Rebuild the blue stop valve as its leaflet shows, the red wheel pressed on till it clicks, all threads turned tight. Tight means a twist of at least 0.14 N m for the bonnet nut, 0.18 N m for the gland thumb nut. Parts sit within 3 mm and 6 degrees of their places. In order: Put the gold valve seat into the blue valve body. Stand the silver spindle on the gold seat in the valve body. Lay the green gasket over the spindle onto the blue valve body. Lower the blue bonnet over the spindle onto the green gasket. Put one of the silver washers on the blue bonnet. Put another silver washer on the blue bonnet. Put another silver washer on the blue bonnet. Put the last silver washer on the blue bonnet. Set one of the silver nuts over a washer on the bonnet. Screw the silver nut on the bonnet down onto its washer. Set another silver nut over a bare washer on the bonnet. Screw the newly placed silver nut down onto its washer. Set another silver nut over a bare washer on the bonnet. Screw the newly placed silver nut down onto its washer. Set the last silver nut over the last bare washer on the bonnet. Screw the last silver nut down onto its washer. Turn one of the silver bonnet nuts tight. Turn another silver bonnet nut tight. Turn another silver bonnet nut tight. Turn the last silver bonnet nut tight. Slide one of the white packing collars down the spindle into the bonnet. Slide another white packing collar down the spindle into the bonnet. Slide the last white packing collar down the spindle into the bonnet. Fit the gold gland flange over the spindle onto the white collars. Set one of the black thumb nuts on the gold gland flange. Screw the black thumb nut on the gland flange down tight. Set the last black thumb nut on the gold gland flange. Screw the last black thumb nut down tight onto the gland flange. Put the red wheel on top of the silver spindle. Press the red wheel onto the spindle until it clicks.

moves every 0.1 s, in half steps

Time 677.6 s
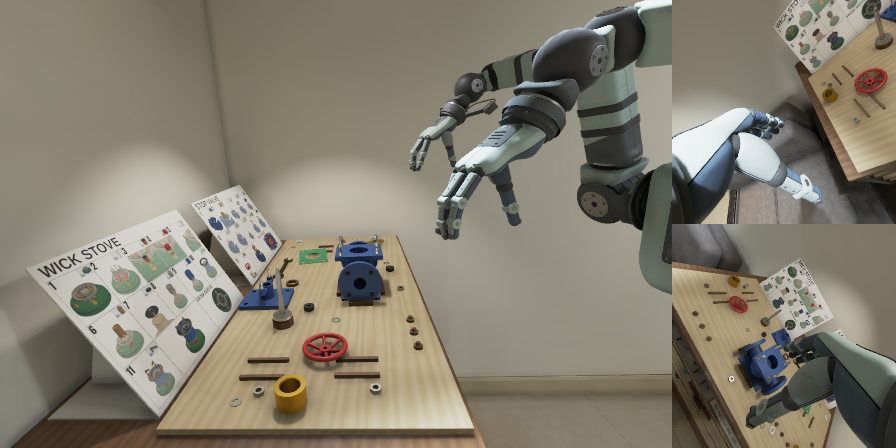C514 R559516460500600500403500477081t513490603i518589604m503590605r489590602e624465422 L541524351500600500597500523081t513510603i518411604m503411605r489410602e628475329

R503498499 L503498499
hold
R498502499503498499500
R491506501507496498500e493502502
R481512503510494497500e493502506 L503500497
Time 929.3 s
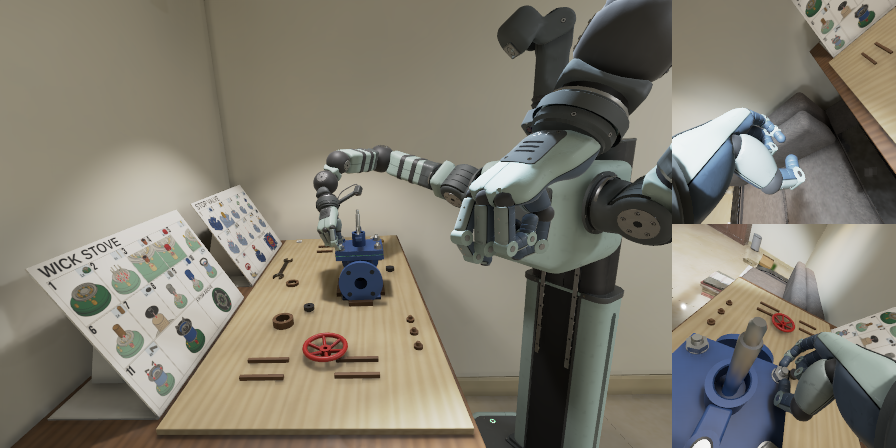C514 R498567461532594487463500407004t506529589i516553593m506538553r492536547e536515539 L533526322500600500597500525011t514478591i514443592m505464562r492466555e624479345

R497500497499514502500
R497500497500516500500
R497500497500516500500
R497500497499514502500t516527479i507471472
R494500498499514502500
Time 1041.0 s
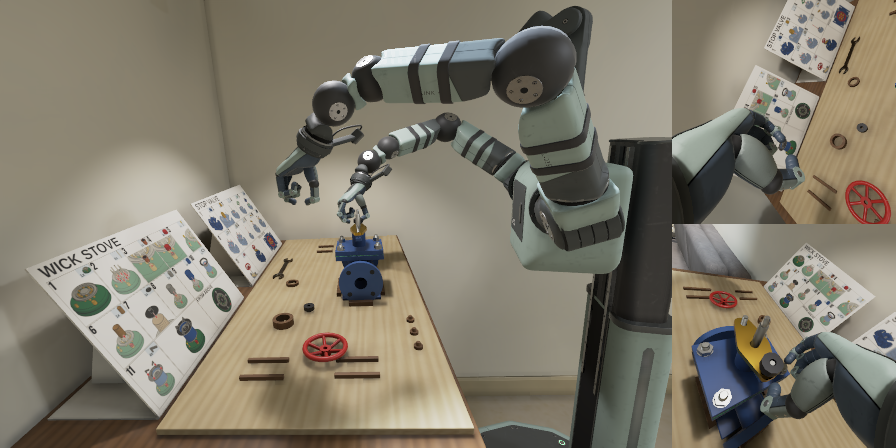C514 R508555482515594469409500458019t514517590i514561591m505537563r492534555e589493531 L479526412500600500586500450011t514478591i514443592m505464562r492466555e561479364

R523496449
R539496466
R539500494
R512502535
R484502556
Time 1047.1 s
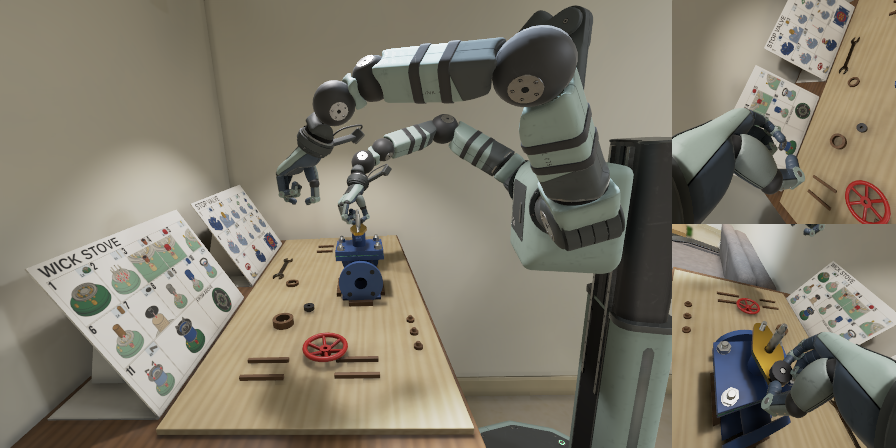C514 R510555478521594473420500440013t514520590i514555592m505536562r492534555e586494529 L480526411500600500586500450011t514478591i514443592m505464562r492466555e561479364

R504500501499516502500t504528485i506476482m500500497
R504498501499524502500t504529483i506475480r500500497e510500513
R504498501500532500500t505530482i507473479m500500497
R504498501500536500500t506530481m500500497r500500498
R502498501500536500500i507472478r500500498
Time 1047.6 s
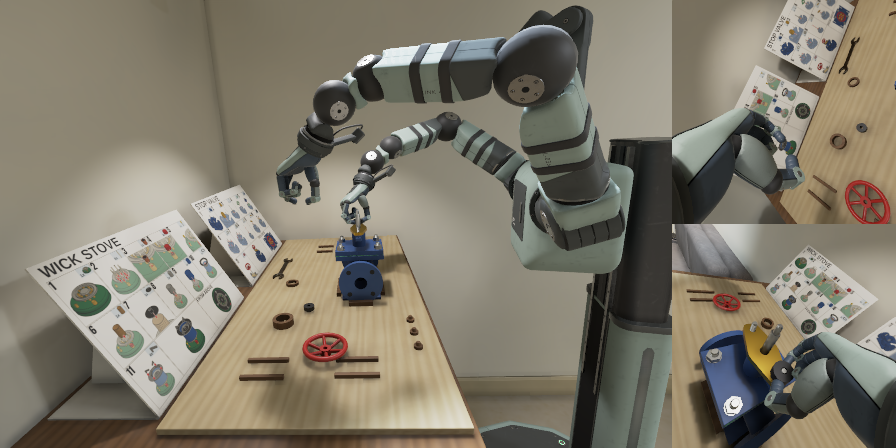C514 R510555478513594469408500461010t513523590i514555591m505537558r492534552e590492532 L480526411500600500586500450011t514478591i514443592m505464562r492466555e561479364

R502500501500534500500m500500497r500500498
R502500501500534500500
R502498501500536500500m500500498r500500498
R500498500500536500500
R500498500500534500500m500501498r500501498
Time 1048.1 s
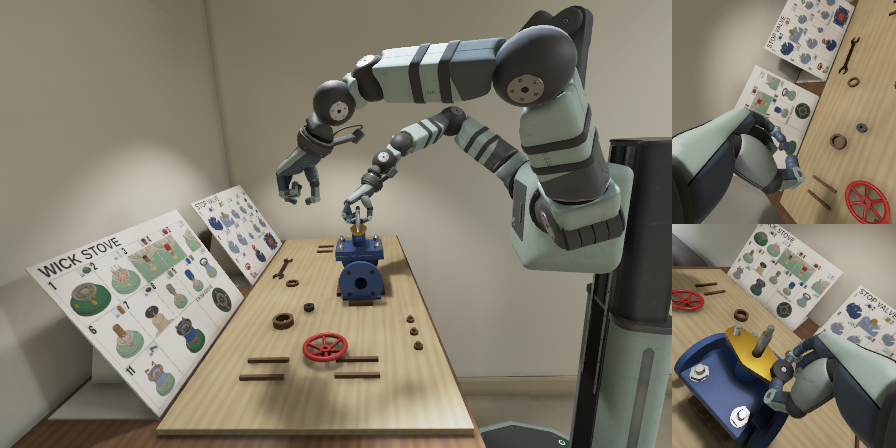C514 R510555479502594466400500493009t515524590i515555591m505537554r492534549e593488530 L480526412500600500586500450011t514478591i514443592m505464562r492466555e561479364

R500498500500534500500
R500498500500536500500
R500498500500536500500
R500498500500536500500t504528480i507472479r500501499
R500498500500536500500
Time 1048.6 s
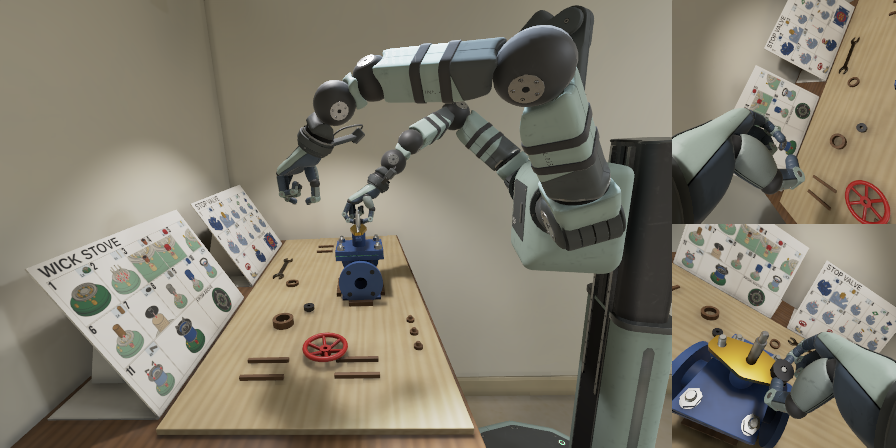C514 R510555479491594467403500526009t514524590i515555591m505538553r492535548e593484524 L480526411500600500586500450011t514478591i514443592m505464562r492466555e561479364

R500498500500536500500
R499498502500532500500e488494471
R499500502499520502500
hold
hold
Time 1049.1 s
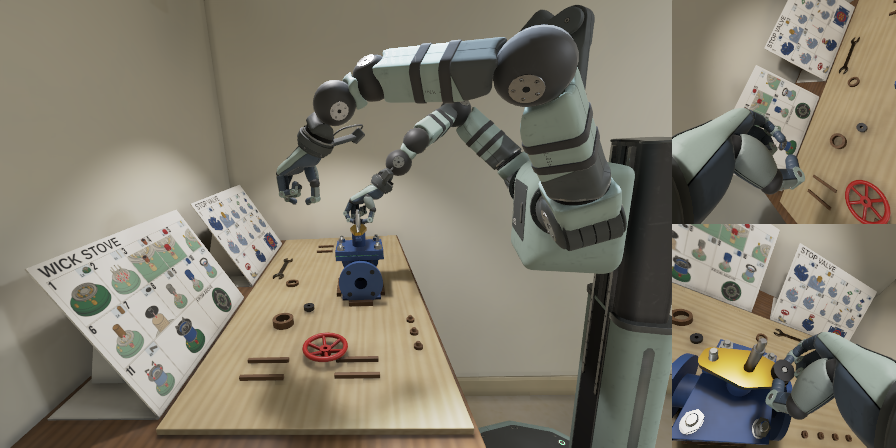C514 R510555478484594469411500546009t512525590i515555591m505538553r492536547e591482518 L480526411500600500586500450011t514478591i514443592m505464562r492466555e561479364

R499500504500502500500
hold
R499500504502504501500
R499500504502514501500
R499500504500528500500
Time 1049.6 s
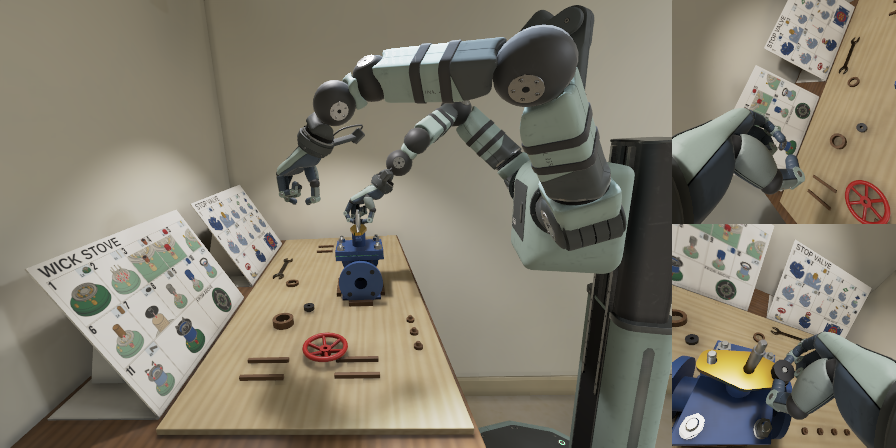C514 R510555478482594471415500552009t512525590i515555591m505538553r492536547e591481517 L480526411500600500586500450011t514478591i514443592m505464562r492466555e561479364

R500500504500534500500
R500500504500534500500
R500500504500534500500
R502500507500532500500t510526483
R502500507500522500500
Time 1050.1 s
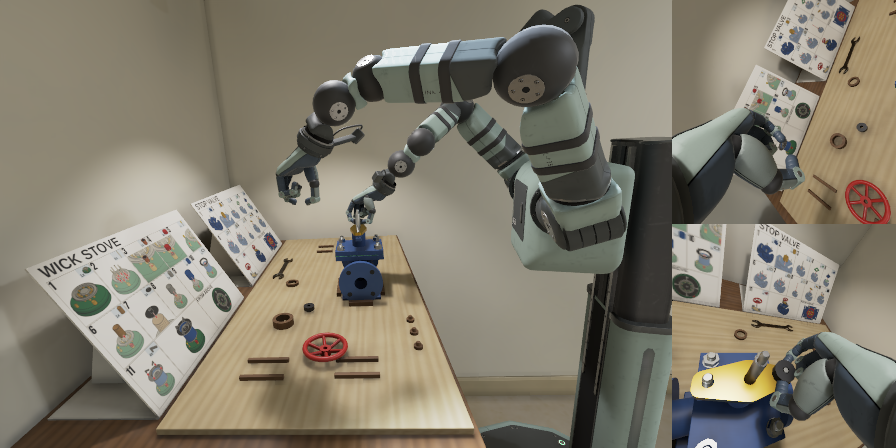C514 R510555478474594477433500574008t509526588i515555591m505538553r492536547e588480506 L480526411500600500586500450011t514478591i514443592m505464562r492466555e561479364

hold
hold
R502500507501516498500
R502500507501530498500
R502500507501534498500
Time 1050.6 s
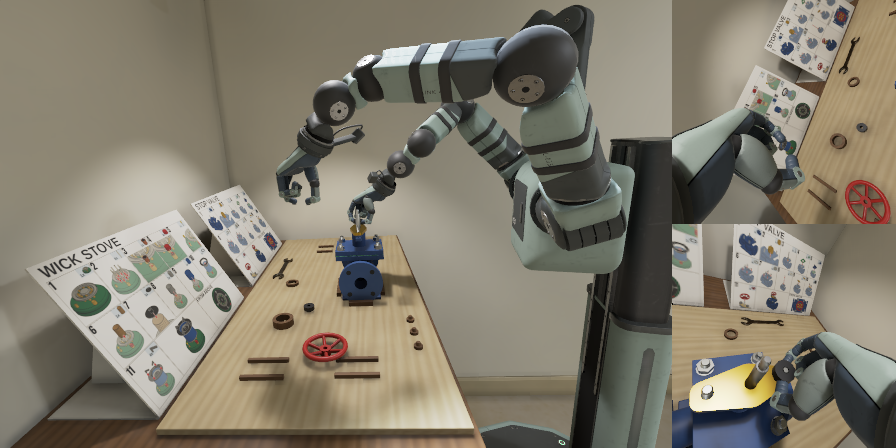C514 R510554478471594481444500583008t508526588i516555591m505538553r492536547e586480500 L480526411500600500586500450011t514478591i514443592m505464562r492466555e561479364

R502500507500532500500
R503500508500522500500
Rt513526483i506472477
hold
hold
R503498503500500500500
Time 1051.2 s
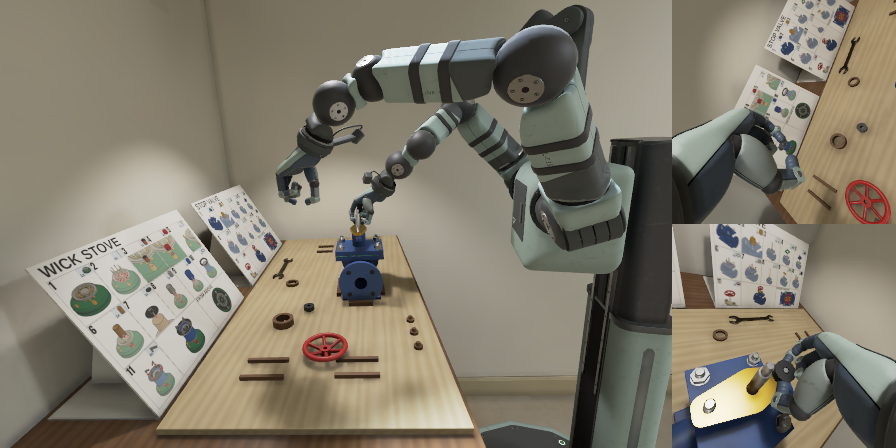C514 R510554478469594484454500589007t508527588i516555591m505538553r492536547e585481495 L480526411500600500586500450011t514478591i514443592m505464562r492466555e561479364

hold
hold
hold
R504498501500500500500t514526483
hold
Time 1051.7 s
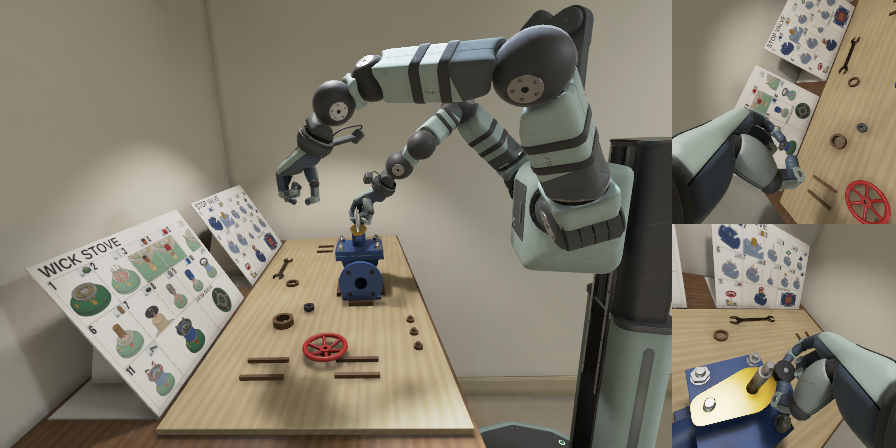C514 R510554478469594484452499588007t508527588i516555591m505538553r492536547e585481495 L479526411500600500586500450011t514478591i514443592m505464562r492466555e561479364

hold
hold
R502498505498492499500t511520490i504477485
R502498507498478499500t503506498i500492497
R501498509500470500500t499500500i500500501
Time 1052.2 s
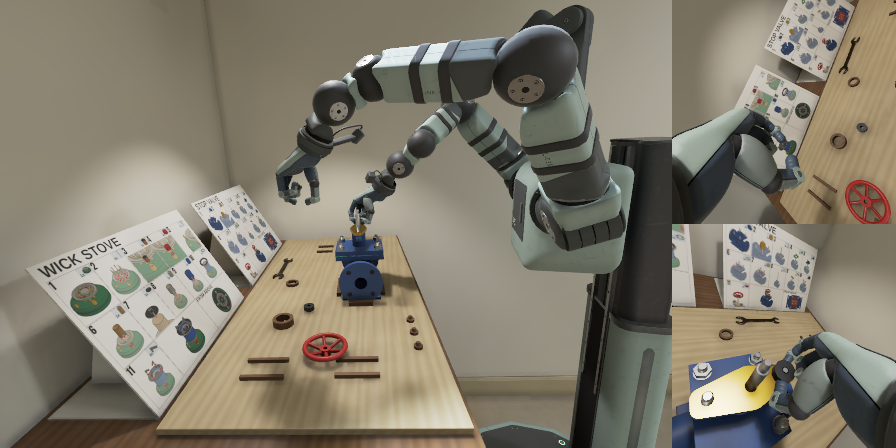C514 R510554478471594481445500583008t509525589i515555592m505538553r492536547e586480499 L480526411500600500586500450011t514478591i514443592m505464562r492466555e561479364

R502498507500470500500t499500499i500501500
R502500507500472500500t500500499
R500500506500476500500t500500499i501500499
Rt499497499i500502499
R502498505498496499500t499493500i499507499m500499503r500499503
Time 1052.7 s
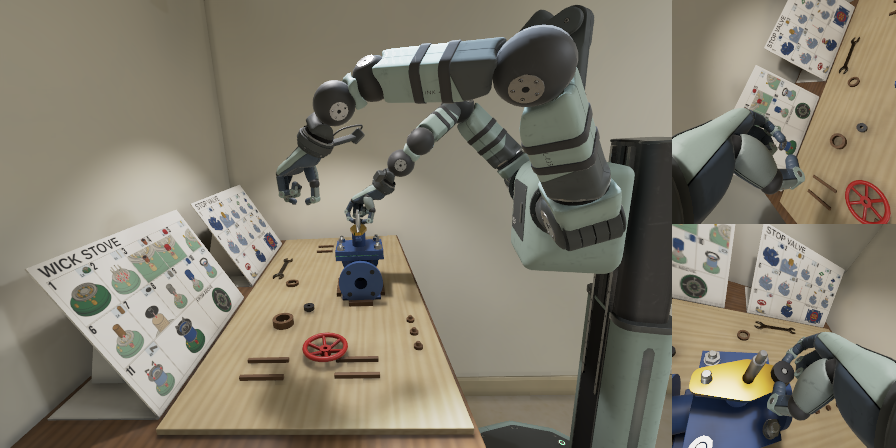C514 R510554478476594475428500569013t509522590i516558592m505538553r492536547e589480507 L480526411500600500586500450011t514478591i514443592m505464562r492466555e561479364

Rt502491500m500500505r500498505
Rt504492500i498504500m500500505r500498505
R504496501t504497500m500500505r500499505 L504500501t500502500i500498500
R507480503t502501500m500500504 L504510506502498501500t500506500i500495500
R510464508t502502500m500499504r500500503 L501524513504498500500t499508500i499493500
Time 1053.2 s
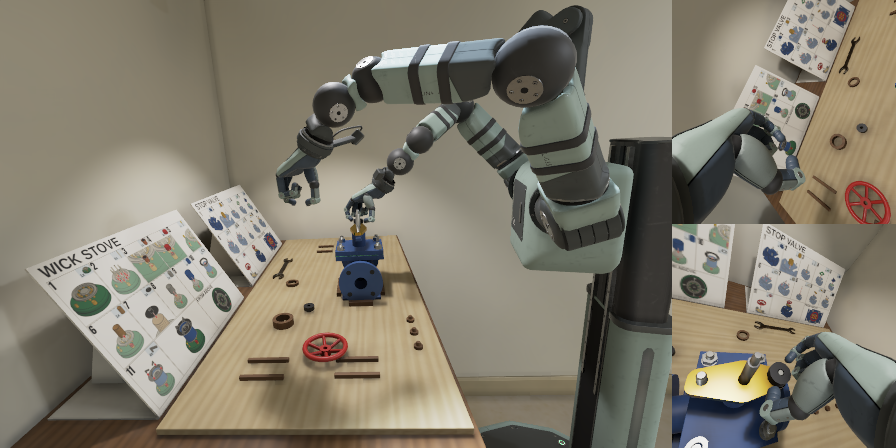C514 R510552479476594474427500569024t513514590i514564591m505537560r492533554e590479508 L479527412500600501587500450014t514479591i514441592m505464562r492466555e561479363

R512454518t501501500 L499546523508496497500
R512452529502498501500m500500501 L498568532509494495500
R513460548505492498500 L495588539511492494500t500501500
R516468569509484495500 L495600545516490493500
R520470592513476494500 L493604549516490493500
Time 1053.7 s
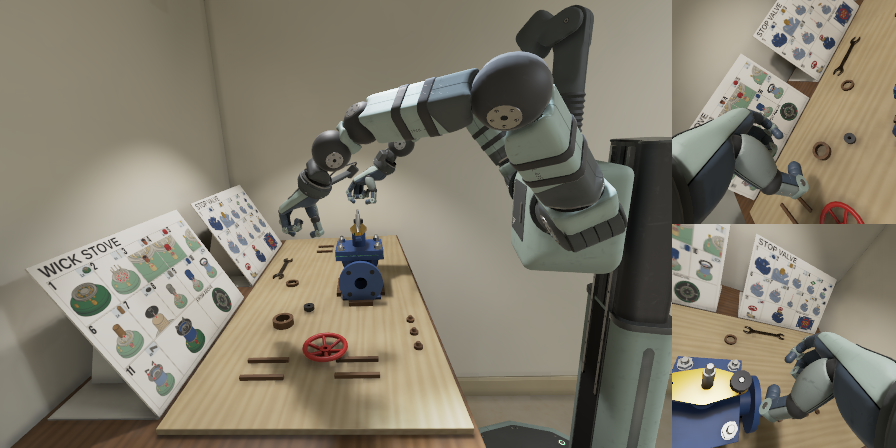C514 R513541490480595477423499564022t514515590i514564591m505537562r492534555e599475516 L478547421505599511590500456023t513485591i513436592m505464562r492466555e553487362

R524470608516470493500 L493606549516490493500
R526468618516468493500e554514575 L496606548516490493500
R526466620516466491500 L497604546515490495500
R526468620518466492500 L496600543515492495500
R524468617518466492500 L495590539515492495500
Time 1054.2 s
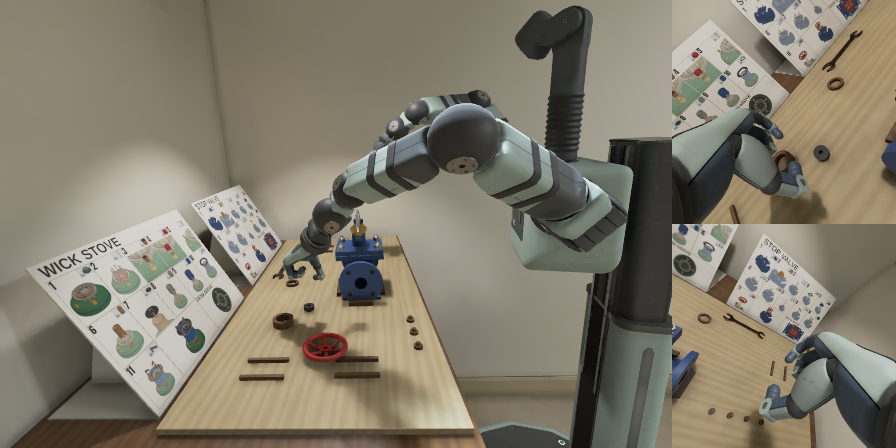C514 R520533522492599487408498538023t514515590i514564591m505537562r492534555e614478534 L476576435510596525593500464023t513485591i513436592m505464562r492466555e540501367

R525468611518468492500 L496570531512494496500
R523470604516470493500 L500550522508496497500
R521476584513476494500 L500528511504496500500e486528507
R515482560510482496500 L500514504502498501500
R510488534507488498500
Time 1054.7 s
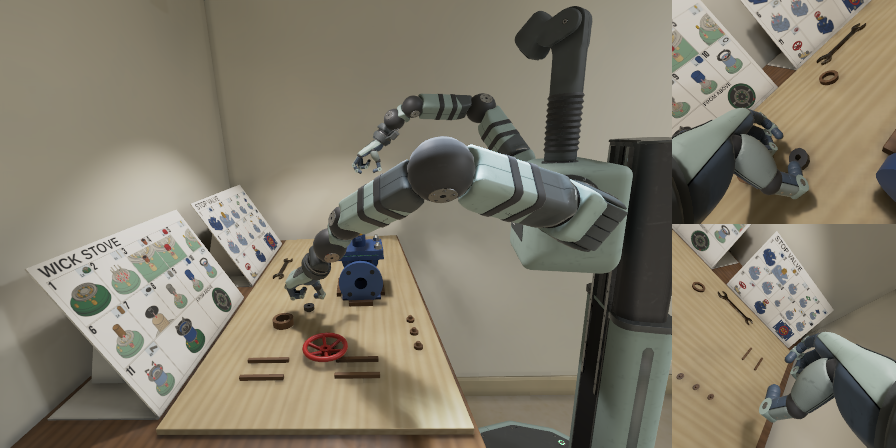C514 R525527547500600498401500514023t514515590i513564591m505537562r492534556e619479538 L475589440511594532595500468023t513485591i513436592m505464562r492466555e535510370

R505494515
R502498505 L503498499
R502498501
hold
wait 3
R504498495
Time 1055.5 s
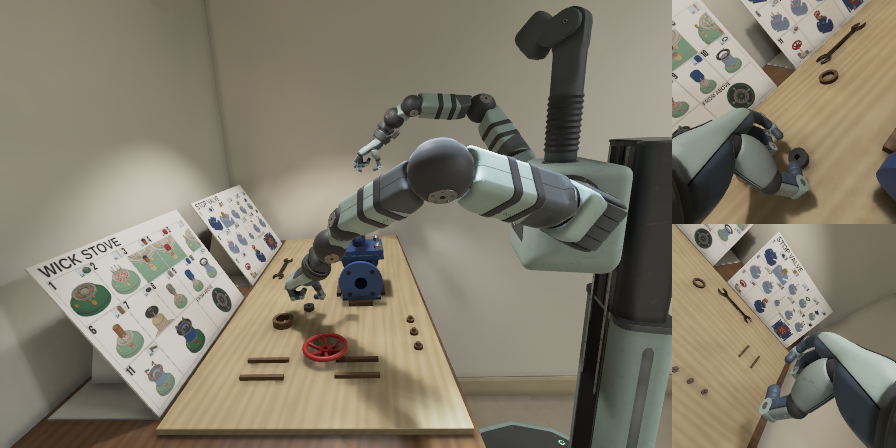C514 R526526550500600500401500512023t514515590i513564591m505537562r492534556e620480538 L475589440511594532595500468023t513485591i513436592m505464562r492466555e535510370

hold
hold
hold
L502512501
L502526501
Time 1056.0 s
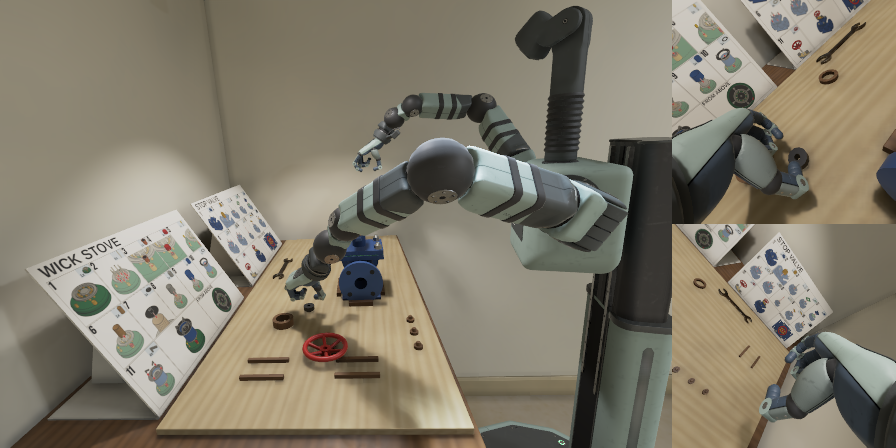C514 R526526549500600500401500512023t514515590i513564591m505537562r492534556e620479538 L475590440511594532595500468023t513485591i513436592m505464562r492466555e535510370

L503530499
L501526498503500499500
L503522499
L503516499500500500500
L503508499
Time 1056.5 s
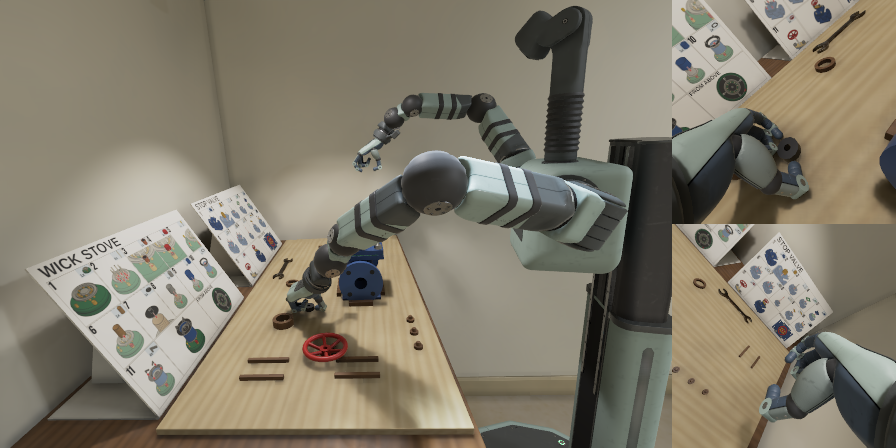C514 R526526549500600500401500512023t514515590i513564591m505537562r492534556e620479538 L475597440512594533595500468023t513485591i513436592m505464562r492466555e533514371

hold
hold
Lt500497500i500504500
Lt501495500i501505500
Li501505500
Li501505500
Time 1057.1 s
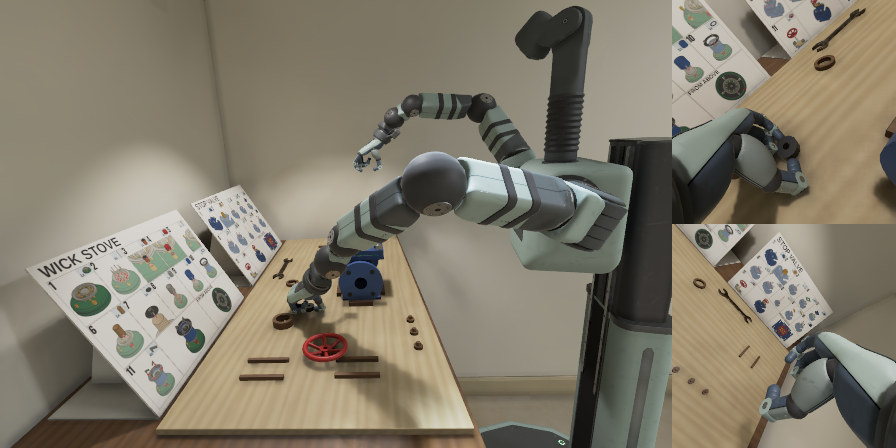C514 R526526549500600500401500512023t514515590i513564591m505537562r492534556e620479538 L475598440512594533595500468017t514482591i514441592m505464562r492466555e533514371

Lt500498500i500505500
Lt500498500i500505500
Li500503500
Lt500500499i500502499
Lt500498499i501503498m500500498r500500498
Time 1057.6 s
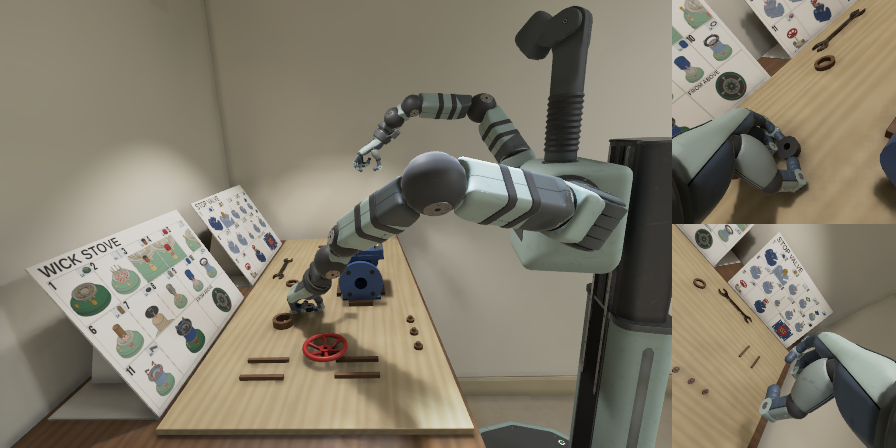C514 R526526549500600500401500512023t514515590i513564591m505537562r492534556e620479538 L475597440512594533595500468014t514480591i514445592m505464562r492466555e533514371

Lm500500497
Lt501496499i501505499r500500497
Lt500496499m500500497
Lr500500498
Li501505498m500500497r500500498
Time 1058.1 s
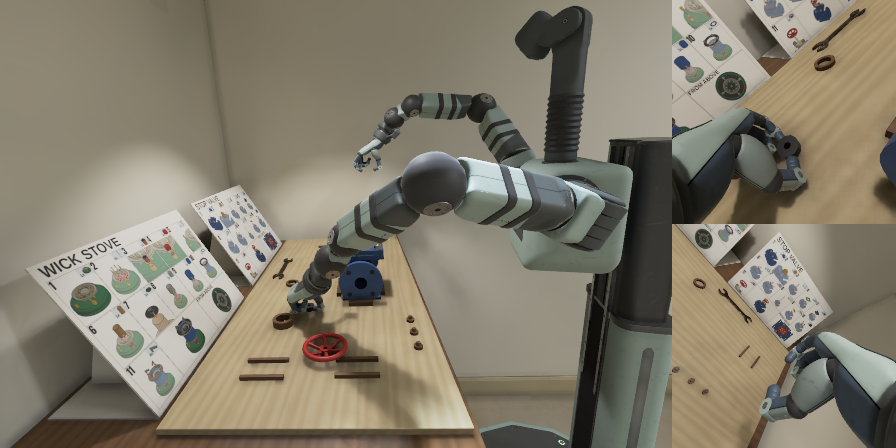C514 R526526549500600500401500512023t514515590i513564591m505537562r492534556e620479538 L475597440512594533595500468012t514479591i515445592m505464558r492466552e533514371

Lr500500498
L503490499
L503476499m500500498r500499498
L503462499
L504450501
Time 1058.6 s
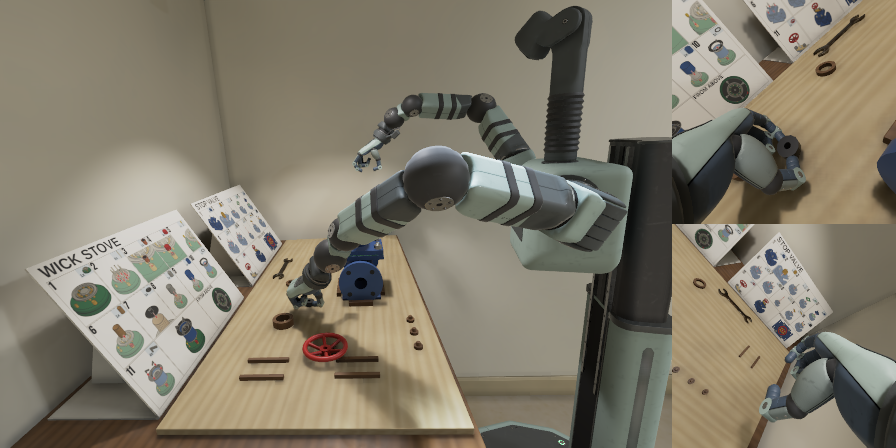C514 R526526549500600500401500512023t514515590i513564591m505537562r492534556e620479538 L475593440512594533595500467012t514479591i515445592m505464555r492465549e534512371

L513440505500496500500m500499499r500499499
L530430516500492500500
L544418524500488500500
L553406530500486500500
L558400532500484500500e532440511
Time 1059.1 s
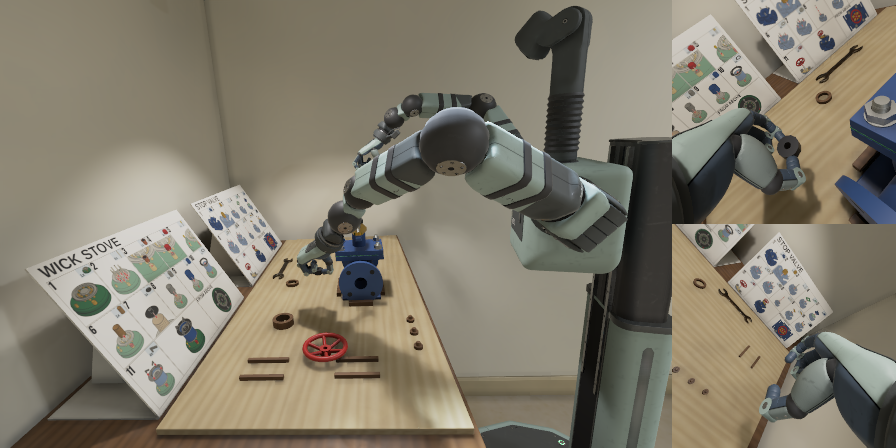C514 R526526549500600500401500512023t514515590i513564591m505537562r492534556e620479538 L483573445509594534597500475012t514479591i515445592m505463554r492464548e541498370

L558398532500484500500e535440516
R501500498 L557398529498484499500e538440524
L555402528498484499500
L554418528500486500500
L549442522500490500500
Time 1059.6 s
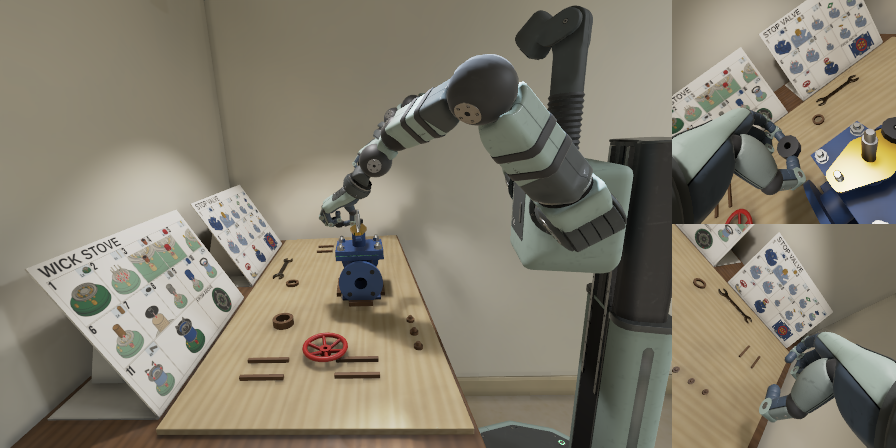C514 R526526549500600500401500512023t514515590i513564591m505537562r492534556e620479538 L499547454504594535600500490012t514479591i515445592m505463554r492464548e552482376

L541472516500494500500
L535500510
L523512503
L511508500500500500500
hold
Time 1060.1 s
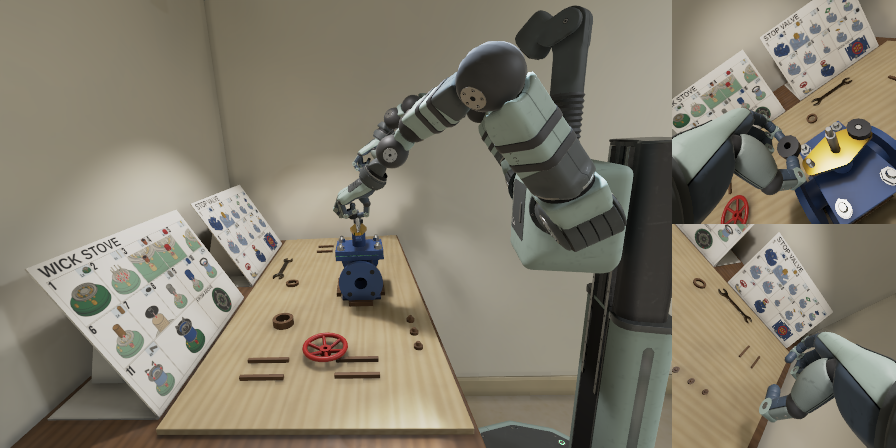C514 R526526549500600500401500512023t514515590i513564591m505537562r492534556e620479538 L506545457503594535600500493012t514479591i515445592m505463554r492464548e555479378

hold
L509506504
L517514507501500498500
L517518507
L511516504
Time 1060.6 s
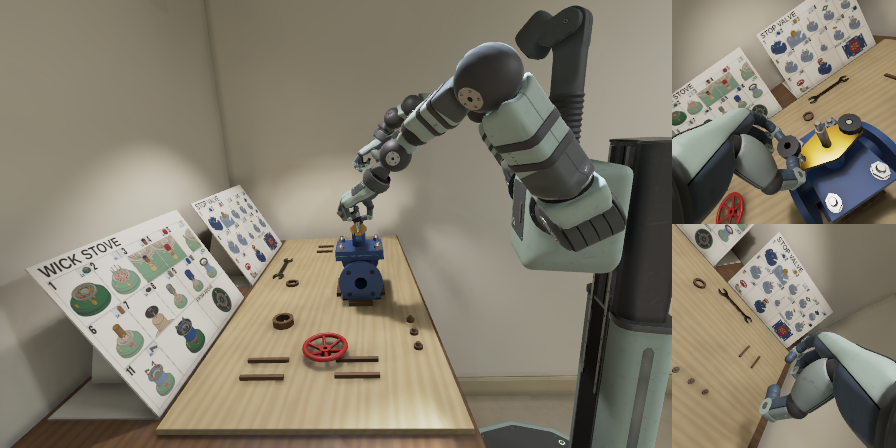C514 R526526549500600500401500512023t514515590i513564591m505537562r492534556e620479538 L508548458503594535600499493012t514479591i515445592m505463554r492464548e554479379

L506512500
L503508499
L503510499
L503512499
L501512498t501496498i500505498
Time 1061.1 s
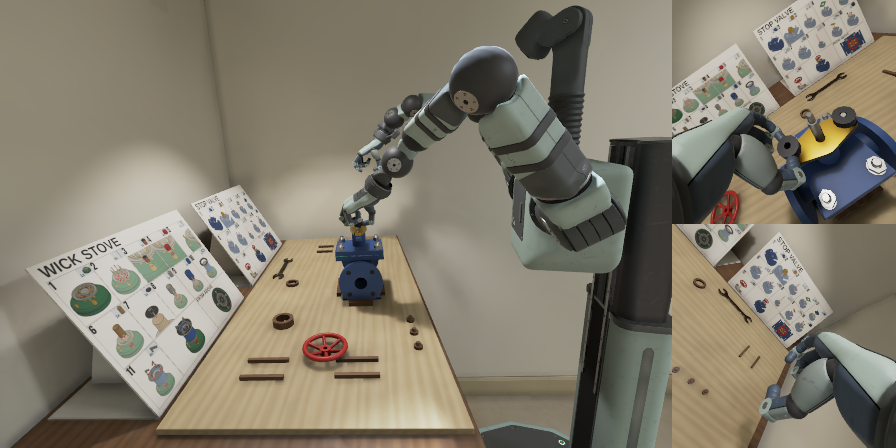C514 R526526549500600500401500512023t514515590i513564591m505537562r492534556e620479538 L509551459504594535600499493012t514479591i515445592m505463554r492464548e553480381

L501512496
L501508496
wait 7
Lt500498499i501503499
L500498500t500500499i500501500
Lt500501500i500499500
L500500500499502502500t500501500
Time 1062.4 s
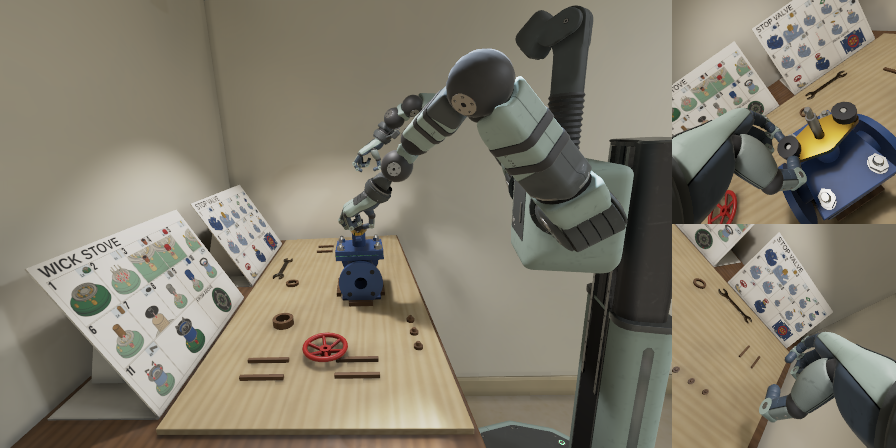C514 R526526549500600500401500512023t514515590i513564591m505537562r492534556e620479538 L509553459503594535600499493013t515479591i514445592m505463554r492464548e552481381

L502500501t500501500i500499500
L502500501499502502500t500501500i500498500
Lt499505500i499495500
L502500501t500506499
hold
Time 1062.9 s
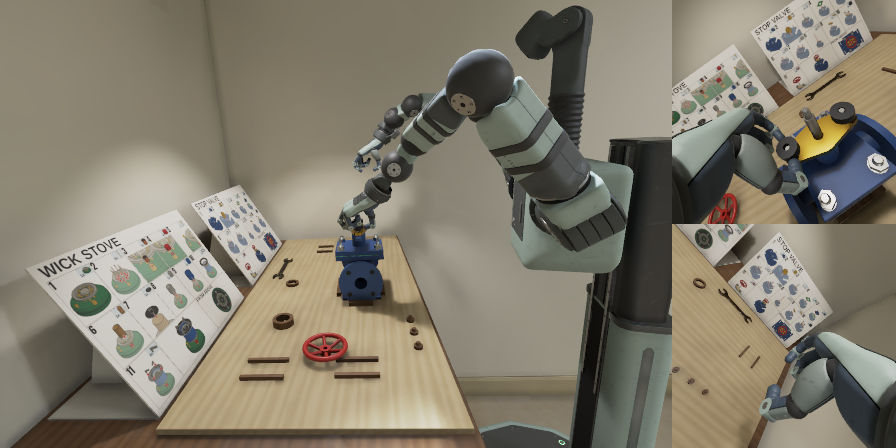C514 R526526549500600500401500512023t514515590i513564591m505537562r492534556e620479538 L509553459503594534600500492020t514484591i514440592m505463554r492464548e552481381

Lt500500499m500501504r500501503
Lt499497500i500499499m500501506r500501505
Lm500501506
Lm500500504r500501504
L503498497m500500503r500501503
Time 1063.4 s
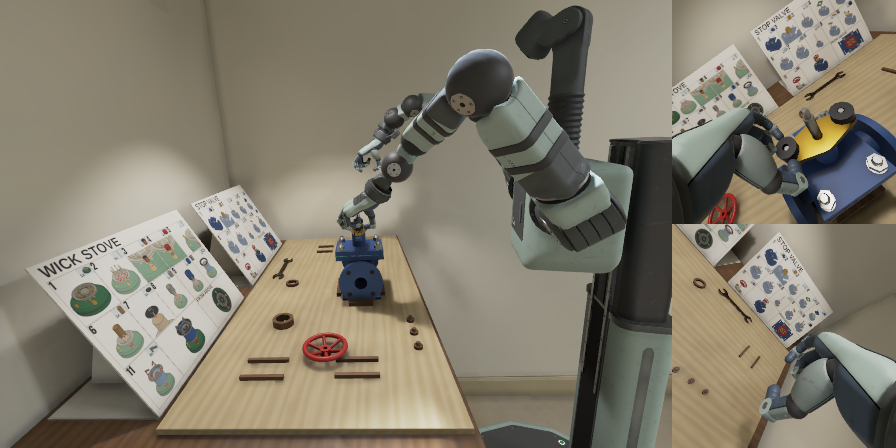C514 R526526549500600500401500512023t514515590i513564591m505537562r492534555e620479538 L509553459503594534600500492019t514483591i514438591m505464560r492466553e552481381

hold
hold
hold
L503500482
L506498470
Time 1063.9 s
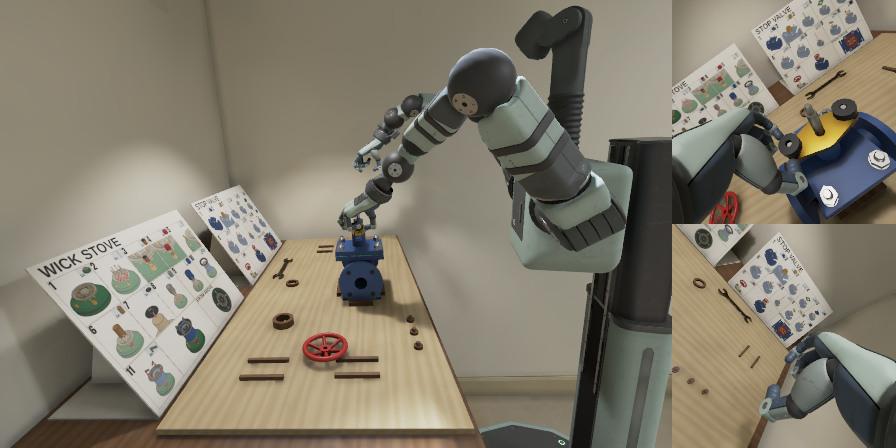C514 R526526549500600500401500512023t514515590i513564591m505537562r492534556e620479538 L509553457503594534600500492019t514483591i514438591m505464562r492467555e552481380

L512498475
L518500492
L517500528
L508498555
L489500545i500502500
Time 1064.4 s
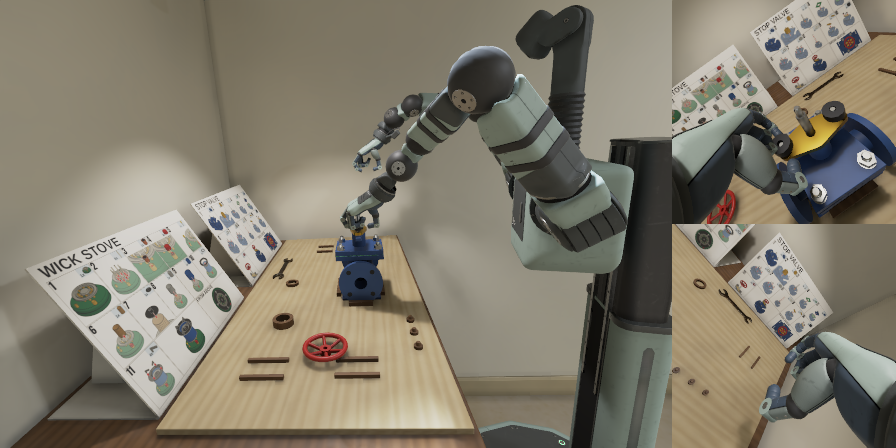C514 R525526549500600500401500512023t514515590i513564591m505537562r492534556e619479538 L511553462503594534600500492020t514483591i513436592m505464562r492467555e553479383

L474500518
L476502473m500499501
L491502442e495514448
L514500449
L530498480t498498499
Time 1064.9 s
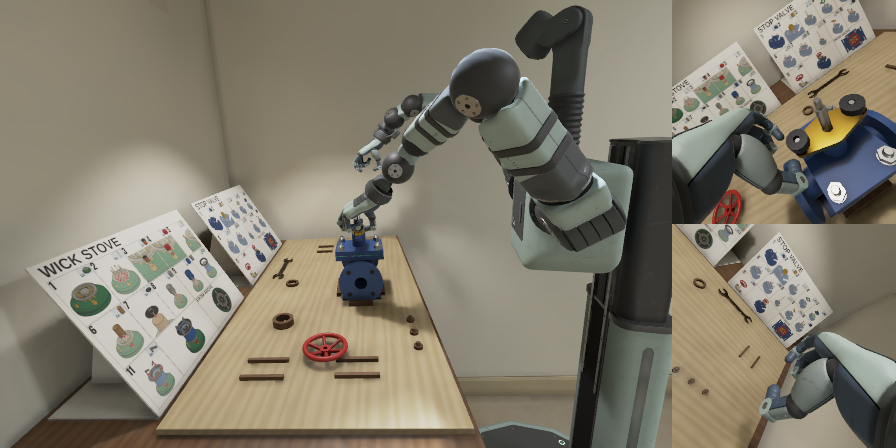C514 R526526549500600500401500512023t514515590i513564591m505537562r492534556e620479538 L509553455503594534600500492019t514483591i514439591m505463563r492467555e552481377

L528498526t500499500
L513500555
L489500545
L476500518
L476502473
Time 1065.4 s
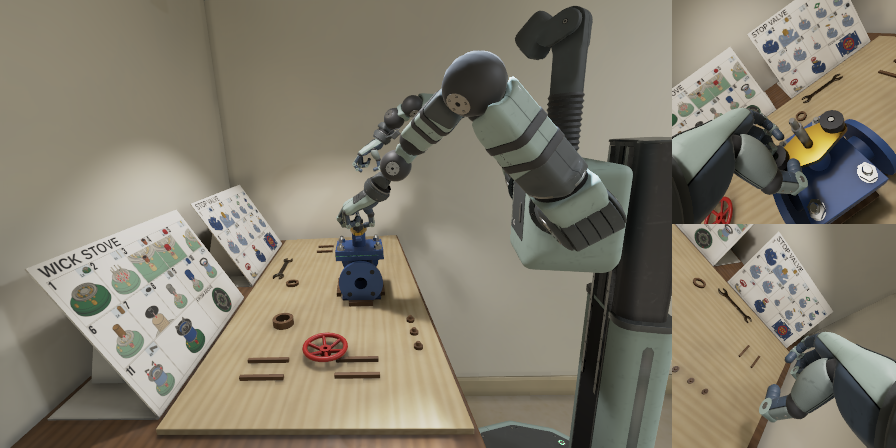C514 R526527550500600500401500512023t514515590i513564591m505537562r492534556e619479538 L508553463503594534600500492019t514482591i514439592m505463562r492467555e552480385

L491502442
L514500449
L530498480t498498499
L528498526
L512498556
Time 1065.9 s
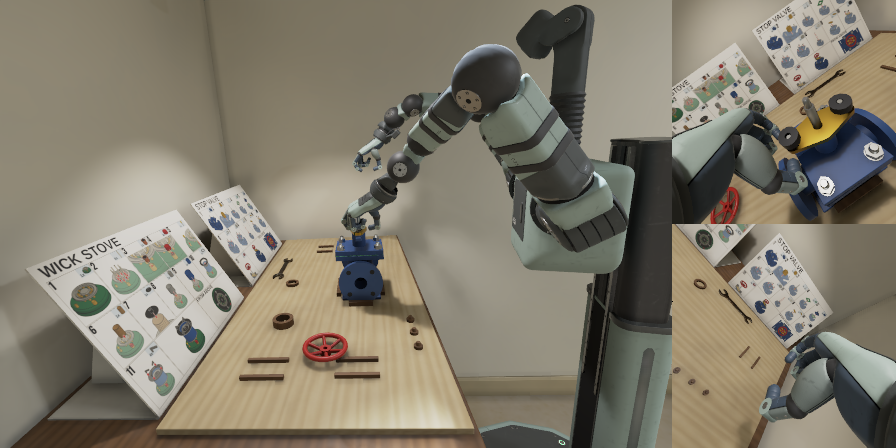C514 R526526549500600500401500512023t514515590i513564591m505537562r492534556e620479538 L511553458502594534600500492020t514482590i513437592m505463563r492467555e554480380

L489500545
L476502518
L476502473
L489502442e495514447
L514500449t499500500e503506456
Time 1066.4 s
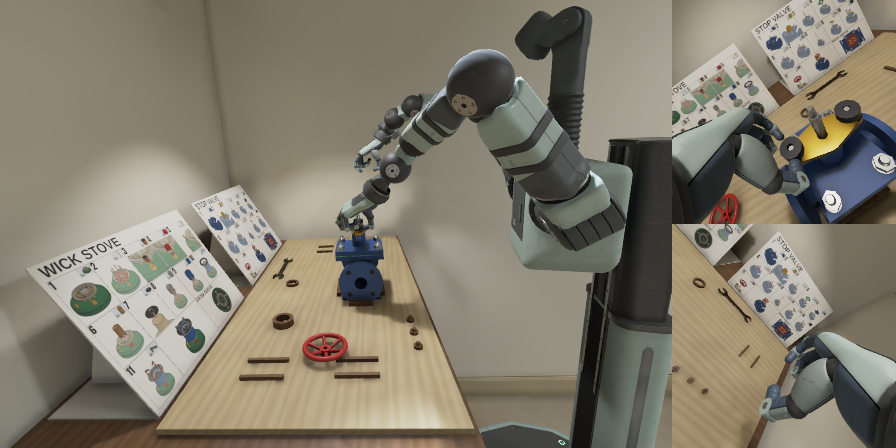C514 R526527550500600500401500512023t514515590i513564591m505537562r492534556e620479538 L508554456503594534600500492019t514483591i514439592m505463563r492467555e552481380

L530498480e508496486
L526496526e503492529
L513498555
L490500546
L476502516
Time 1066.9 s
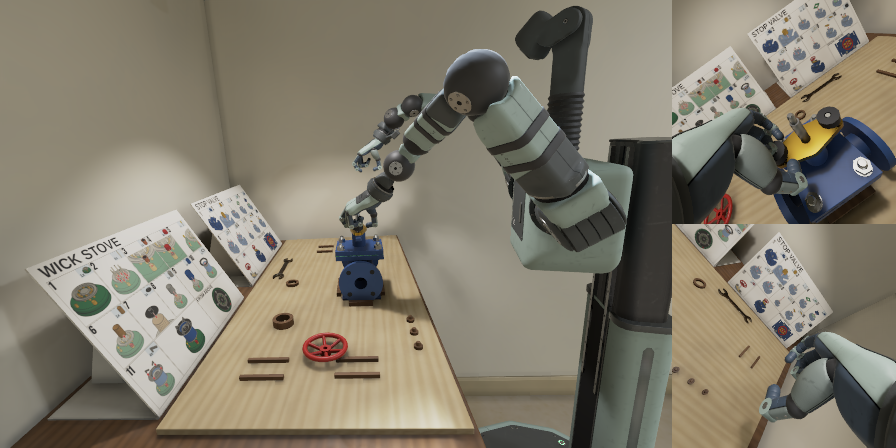C514 R526526550500600500401500512023t514515590i513564591m505537562r492534556e619479538 L510553463503594534600500492019t513483591i514439592m505463562r492467555e553480385

L477502471
L489502442
L511500451
L530498480
L528498526
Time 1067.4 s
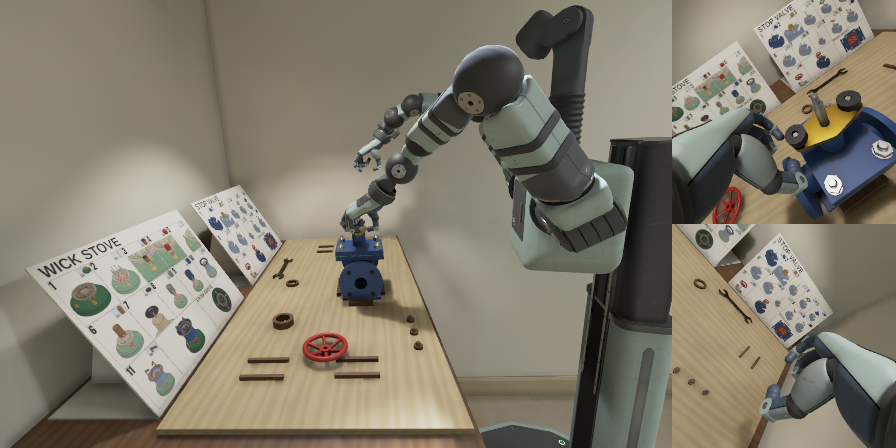C514 R526526549500600500401500512023t514515590i513564591m505537562r492534556e620479538 L511554456503594534600500492019t513483591i514439591m505463563r492467555e553480378

L513498555
L489500545
L476502518
L476502473
L489502442
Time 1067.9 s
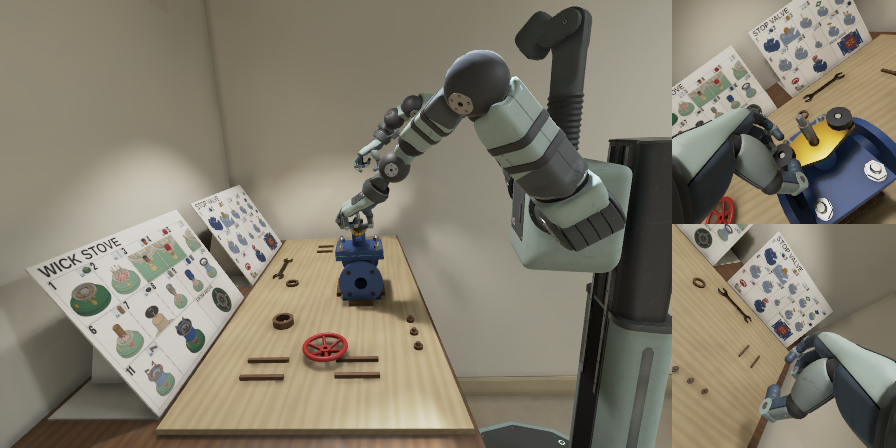C514 R526527550500600499401500512023t514515590i513564591m505537562r492534556e620480538 L508554460503594534600500491020t515484591i514439592m505463562r492467555e552480383

L514500449
L530498480e504498484
L528498526e498496527
L513498555
L489500545
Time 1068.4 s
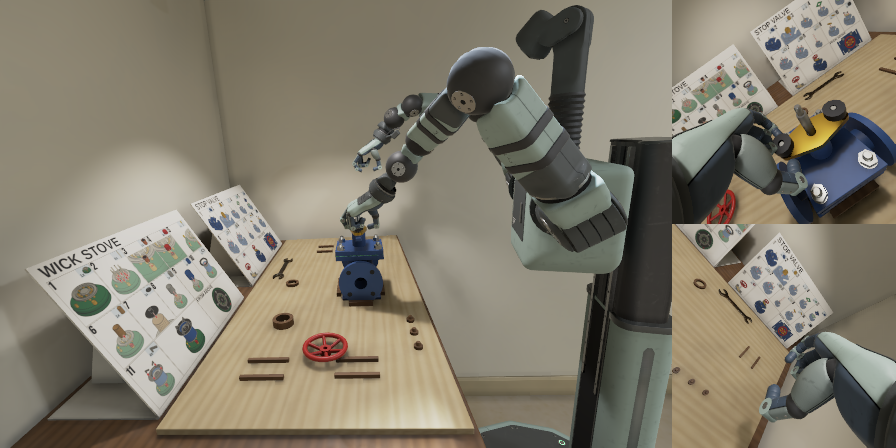C514 R525526549500600500401500512023t514515590i513564591m505537562r492534556e619479538 L511553462503594534600500492020t513483591i513437592m505463562r492467555e553480383

L476500518
L476502473
L491502442
L514500449
L530498480
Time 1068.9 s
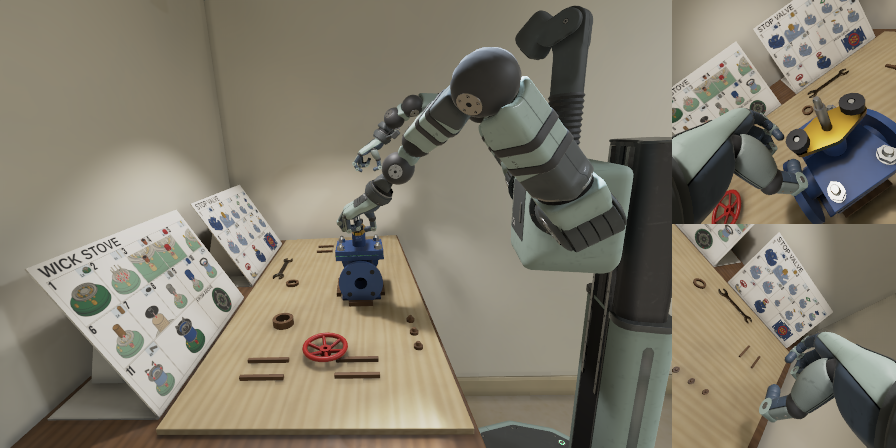C514 R526526549500600500401500512023t514515590i513564591m505537562r492534556e620479538 L510554455503594534600500492019t514483591i514439592m505463563r492467555e553481378

L526498526
L512498556
L490500546
L476502518
L476502473
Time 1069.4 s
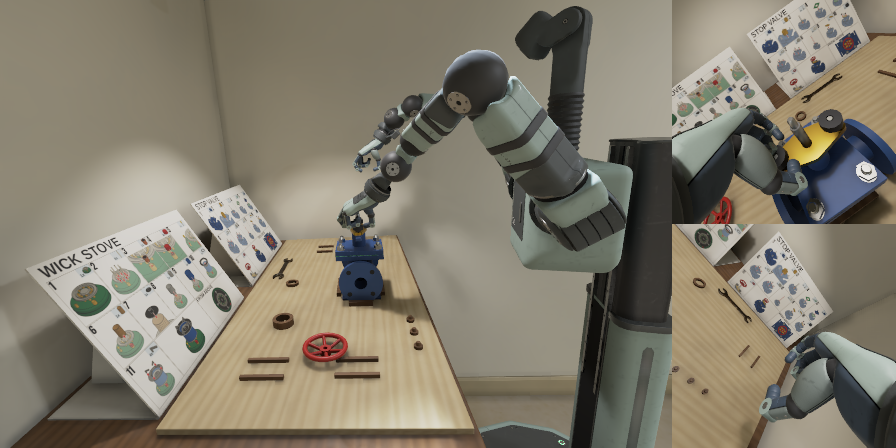C514 R526527550500600500401500512023t514515590i513564591m505537562r492534556e619479538 L508554463503594534600500492019t513483591i514439592m505463562r492467555e552480385

L487502441
L505500450
L513498479
L511498511
L506498528
